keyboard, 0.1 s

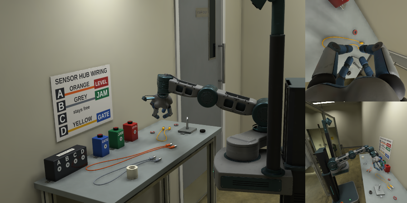R 23 541 2068, -9 80 60, 62 -43 66, 33, tips 0 -26 157, 26 0 157, 0 26 157, -26 0 157. Base. Camera 683, -1 22 97, 100 4 0

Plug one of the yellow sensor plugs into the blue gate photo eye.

> d6 f13 w22 i2 e4
